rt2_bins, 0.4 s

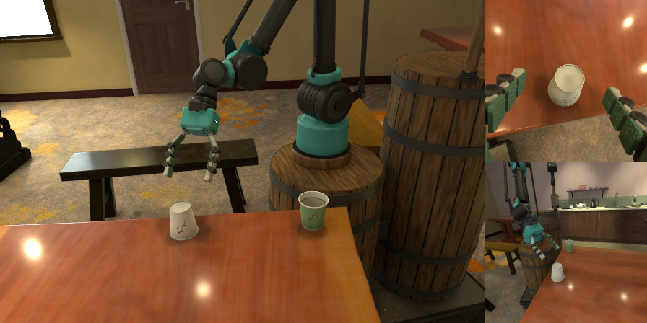R 661 232 137, 35 60 -72, 86 -51 -1, 92. Camera 665 985 560, -16 -87 -47, -98 21 -5

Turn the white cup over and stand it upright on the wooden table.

0 139 130 117 126 128 123 53
